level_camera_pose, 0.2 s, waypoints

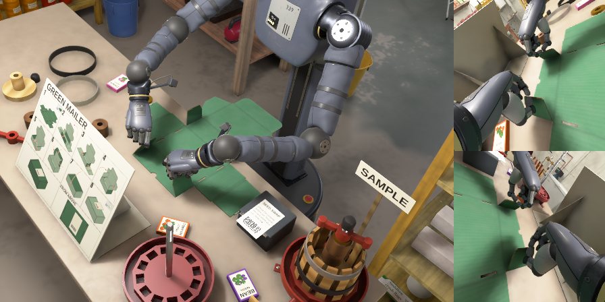R -143 1088 1030, 2 99 -15, 13 -16 -98, 0, tips 19 39 102, 19 56 104, 7 44 66, -10 40 59, -21 40 53. L -39 1088 916, -16 99 4, 96 16 -21, 0, tips 18 -38 102, 19 -58 106, 6 -44 66, -10 -41 59, -21 -41 53. Base. Camera 1140, 7 73 68, 100 -10 0
R464772508502599485513484402000t500500500i500500500m500500500r500500500l500500500 L490772479484599504596516479000t500500500i500500500m500500500r500500500l500500500 B500500500

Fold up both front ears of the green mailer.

R467777504502599483513483402008t499490506i499507504m500499505r500500505l500499504 L487777482483598505596517479008t499509506i499495502m500500507r500501504l500502504
